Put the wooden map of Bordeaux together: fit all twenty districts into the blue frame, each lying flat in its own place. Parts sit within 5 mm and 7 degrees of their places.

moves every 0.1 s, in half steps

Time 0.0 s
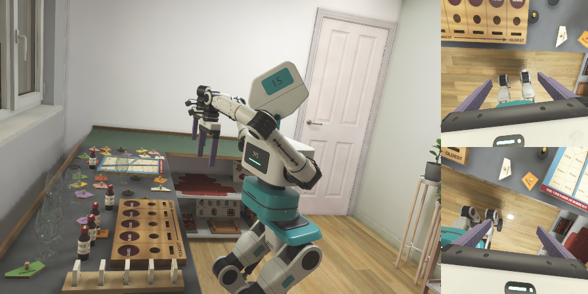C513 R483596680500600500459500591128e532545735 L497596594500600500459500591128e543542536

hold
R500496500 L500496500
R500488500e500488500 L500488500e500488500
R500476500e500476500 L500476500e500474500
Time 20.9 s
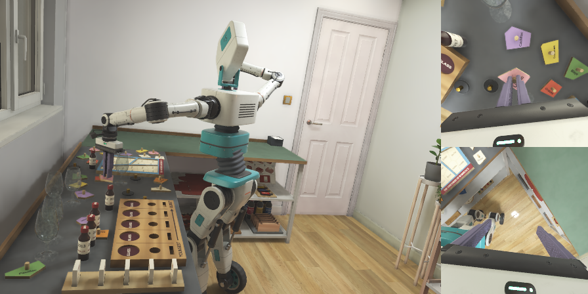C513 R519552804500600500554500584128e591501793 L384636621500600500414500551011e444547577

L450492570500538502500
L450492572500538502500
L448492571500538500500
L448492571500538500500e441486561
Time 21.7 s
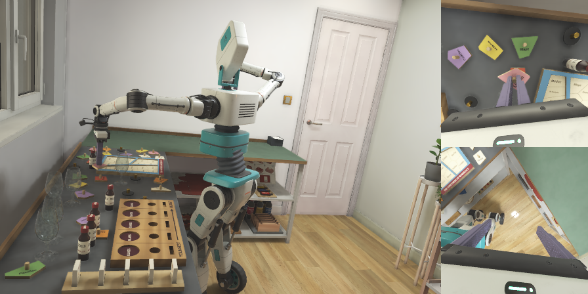C513 R519552804500600500554500584128e591501794 L363633652500600500457500590011e418543603

L501500568502538500500
L525502567500538502500
L545506566500538500500
L555508567500538500500
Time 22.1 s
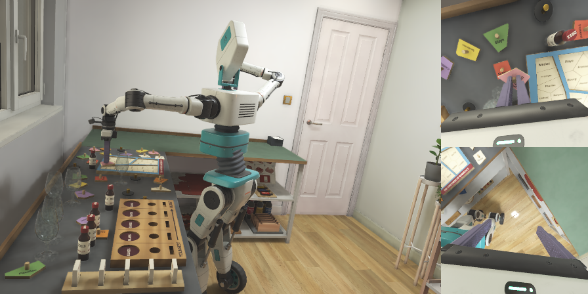C513 R519552804500600500554500584128e591501794 L370634667500600500485500599011e414543610

L555508567502538500500e489496525
L555508567502538498500e486494533
L555508567500540498500
L557508567500540500500
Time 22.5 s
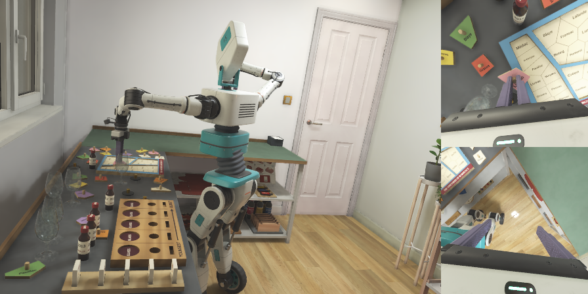C513 R519552804500600500554500584128e591502794 L382636682500600500515500599011e411542617

L555508567500538500500
L553510563500538500500
L545514556502538500500
L532524540502536498500
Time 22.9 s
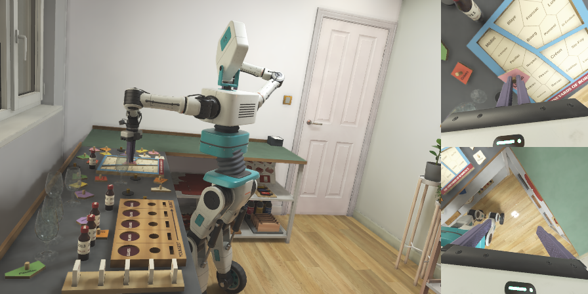C513 R519552804500600500554500584128e591501793 L392639695500600500543500590011e408543626

L519532521500532498500
L508526508500522500500
L502516502502510500500
L498506500502504500500
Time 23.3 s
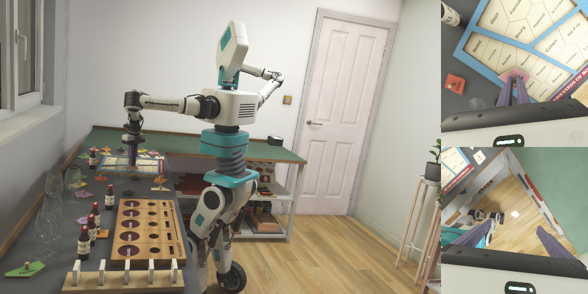C513 R519552804500600500554500584128e591501793 L394644697501600501555499583011e408546629

L498502500
hold
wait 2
L502504502498500500500
L502510502
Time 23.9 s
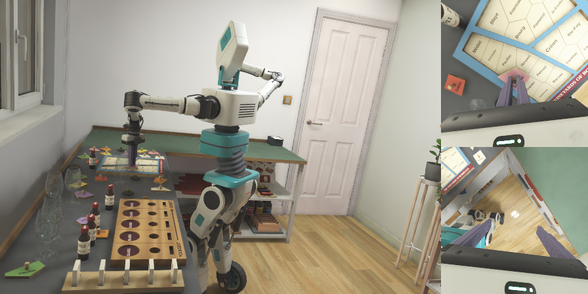C513 R519552804500600500554500584128e591501794 L394644697501600500556499583011e408546630

L500514500
L500514500
L500512498
L500508496
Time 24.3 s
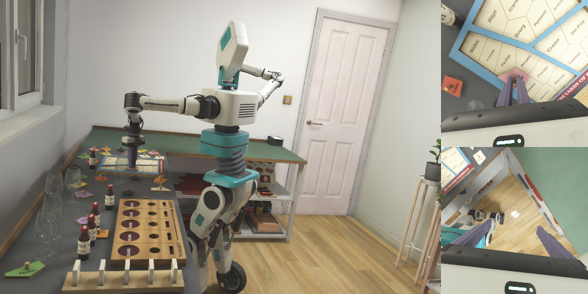C513 R519552804500600500554500584128e591501794 L394647697501600500556500583011e408548631

L500506498
L500506498500500500520
hold
hold
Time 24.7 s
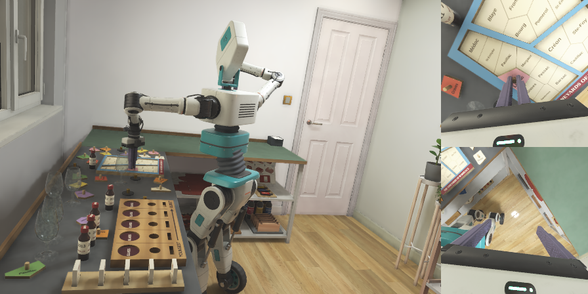C513 R519552804500600500554500584128e591501794 L394648697501600500556500583021e408548630

L500502500
hold
hold
hold
L500496500
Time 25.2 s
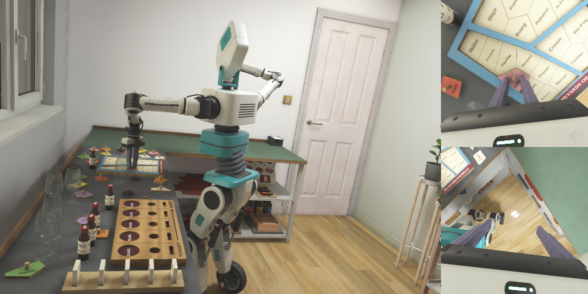C513 R519552804500600500554500584128e591501794 L394648697501600500556500583031e408548630

L500488500500496502500e500490498
L496474498502490504500e501480490
L488464491504484504500
L471462476504480506500
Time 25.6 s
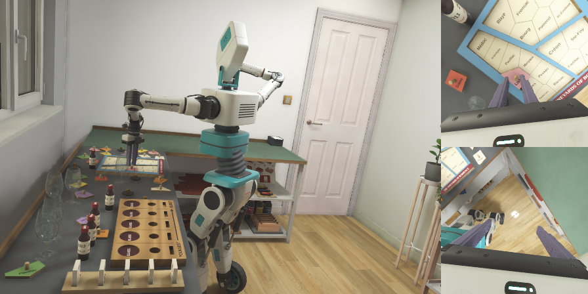C513 R519552804500600500554500584128e591502793 L393643696498600501550500587031e408545628

L452466461504476506500
L435476447504476506500
L421482436502476508500
L417486432502476508500
